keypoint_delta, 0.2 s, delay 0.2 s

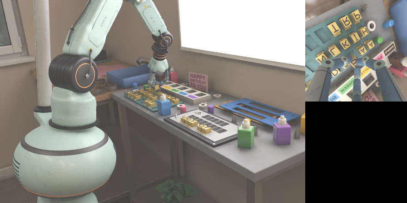R -24 407 1505, -20 91 36, 54 -20 82, 15, tips 0 -20 146, 7 4 141, -15 12 146. Base. Camera 471, -3 31 95, 100 9 0

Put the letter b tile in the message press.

R535491422508498507492505483t500507497i500500500m507490496
